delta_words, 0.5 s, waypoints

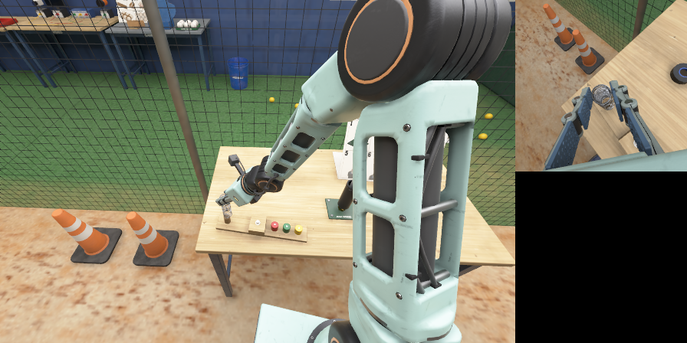R -109 595 432, -51 79 34, 55 -1 84, 33. Base. Camera 776, 0 74 68, 100 0 0

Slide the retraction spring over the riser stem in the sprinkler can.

R right 177 up 96 away 42 cw 22 close 6 B500500500
